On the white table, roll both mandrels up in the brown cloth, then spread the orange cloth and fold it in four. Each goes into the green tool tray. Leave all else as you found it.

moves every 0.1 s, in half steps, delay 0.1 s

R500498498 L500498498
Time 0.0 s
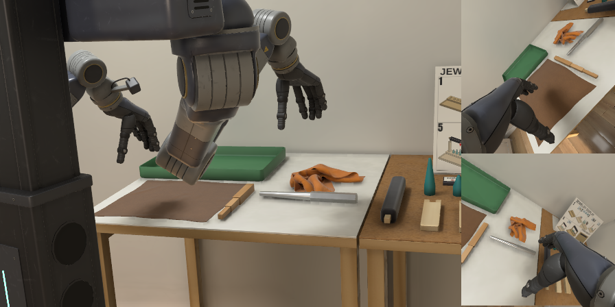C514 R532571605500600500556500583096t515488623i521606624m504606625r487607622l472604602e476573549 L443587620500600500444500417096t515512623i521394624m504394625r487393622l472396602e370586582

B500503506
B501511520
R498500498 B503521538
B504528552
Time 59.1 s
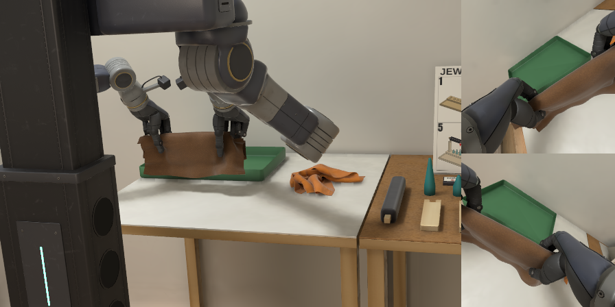C514 R492597658486599501535504593016t515524625i524556625m504555627r490543556l478542551e537573575 L452597673511599491463496407000t516465624i524448626m506452623r490457555l478458551e361553629

B505497500
B505498500
B504499500
B503499500
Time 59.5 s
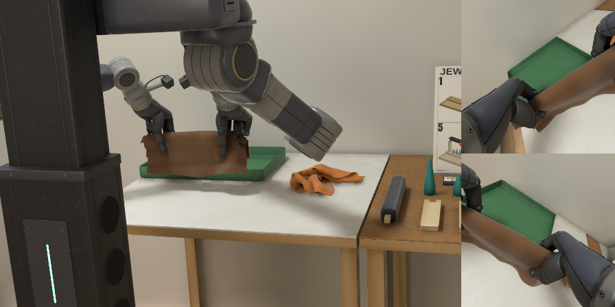C514 R493597659486599501535504593016t515524625i524556625m504555627r490543556l478542551e539573577 L453597675511599491463496407000t516465624i524448626m506452623r490457555l478458551e362553630

B502499500
hold
B501499500
hold
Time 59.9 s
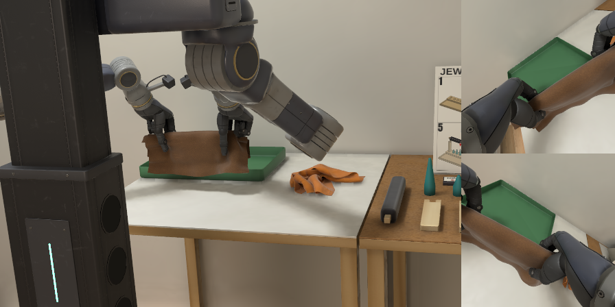C514 R494597660486599501535504593016t515524625i524556625m504555627r490543556l478542551e539573577 L454597675511599491463496407000t516465624i524448626m506452623r490457555l478458551e363553631

B502499500
B503499500
B504498500
B504498500
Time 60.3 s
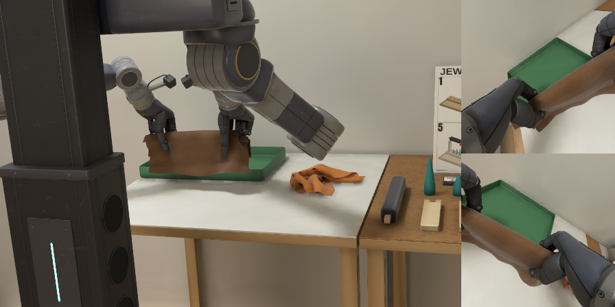C514 R494597661486599501535504593016t515524625i524556625m504555627r490543556l478542551e540573578 L455597676511599491463496407000t516465624i524448626m506452623r490457555l478458551e364553632

B505498500
B506498500
B507497500
B508496500
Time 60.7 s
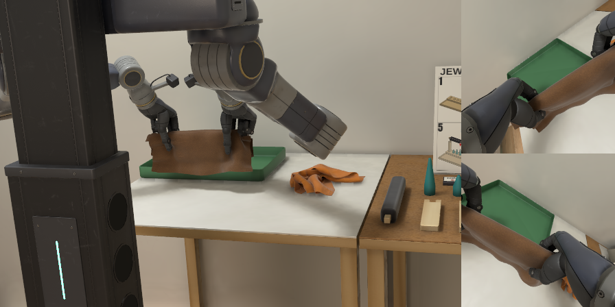C514 R497597663486599501535504593016t515524625i524556625m504555627r490543556l478542551e542573580 L457597678511599491463496407000t516465624i524448626m506452623r490457555l478458551e366553634

B508496500
B508496500
B509496500
B509496501
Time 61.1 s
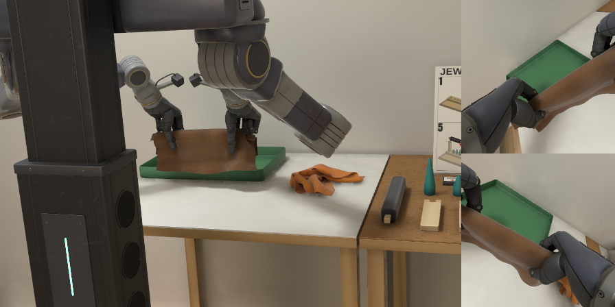C514 R499597666486599501535504593016t515524625i524556625m504555627r490543556l478542551e545573583 L459597681511599491463496407000t516465624i524448626m506452623r490457555l478458551e369553636

B509496501
B510496500
B510495499
B510495500
